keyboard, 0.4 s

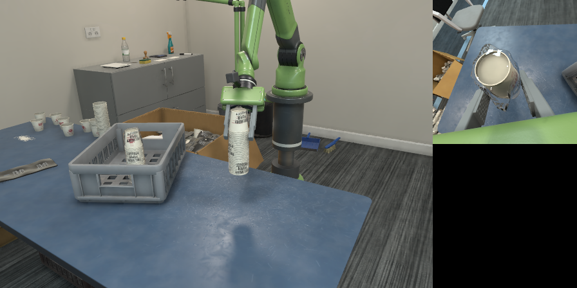R 45 295 762, -16 69 -71, -98 0 22, 51. Camera 491, -1 38 93, 100 3 0

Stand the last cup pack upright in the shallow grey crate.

> a72 r24 w61 e11 x3
